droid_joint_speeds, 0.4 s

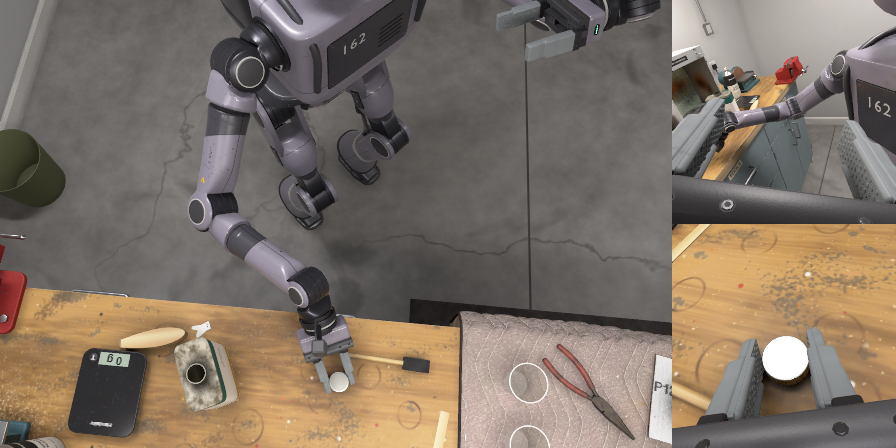R joints 32 45 -16 90 -160 64 34, 612 -472 24, 77 -29 -58, -35 -94 1, 38. L joints 71 26 -22 89 135 -86 120, 388 96 369, -38 -92 -7, -83 37 -42, 94. Torso joints 343. Camera 624 -486 1096, -23 19 -95, 64 77 0

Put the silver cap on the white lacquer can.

[0.16, 0.04, 0.01, 0.07, 0.10, 0.19, -0.05, 0.78, 0.00, 0.00, 0.00, 0.00, 0.00, 0.00, 0.00, 0.00, 0.000]
